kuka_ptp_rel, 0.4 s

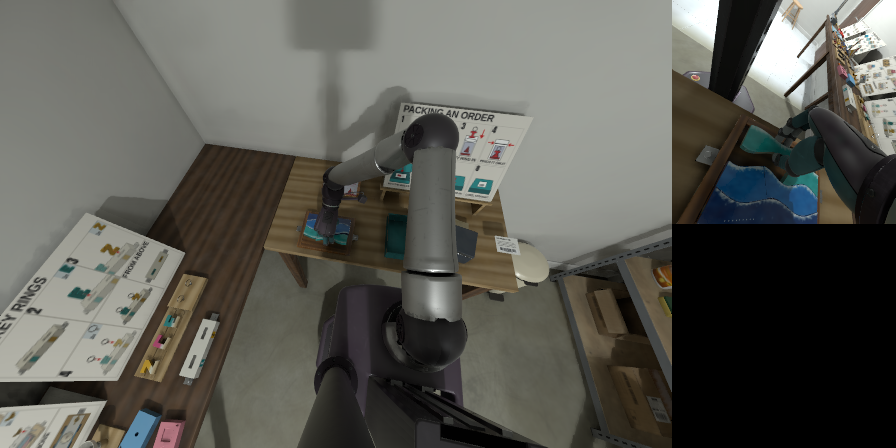R joints -9 65 32 89 -8 62 -136, 360 248 856, 0 -1 -100, -99 10 0, 13, tips 15 31 125, 24 59 126, 6 60 125, -10 43 56, -22 42 51. Torso joints 766. Base. Camera 7 167 1632, 47 8 -88, 18 -98 0

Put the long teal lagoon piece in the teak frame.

PTP_REL {A1 -0.95, A2 1.71, A3 -1.21, A4 -0.22, A5 -0.25, A6 -2.93, A7 1.79}
GRIP(0.0)
